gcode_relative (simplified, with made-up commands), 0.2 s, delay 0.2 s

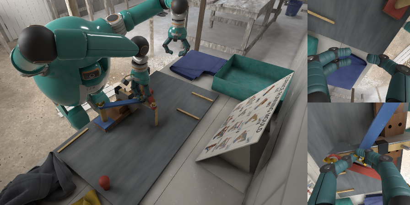R 450 -7 149, -3 0 -100, -98 18 3, 3, tips 0 -11 145, 12 0 142, -12 17 147. L 428 304 204, 0 -1 -100, -94 -35 1, 28, tips 0 24 129, 12 -22 131, -12 -22 131. Base. Camera 871 -473 686, -45 59 -67, 81 59 -2

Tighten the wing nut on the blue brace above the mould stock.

T1 G91 G1 X-0.2 Y1.4 Z-0.2 A-0.2 B0.0 C11.7 S0.0
T1 M100 (thumb) 0.0 -12.4 5.9
T1 M100 (index) 0.0 1.9 0.4
T1 M100 (middle) 0.0 16.4 7.5
T2 G91 G1 X0.0 Y0.0 Z0.0 A0.0 B0.0 C0.0 S28.8
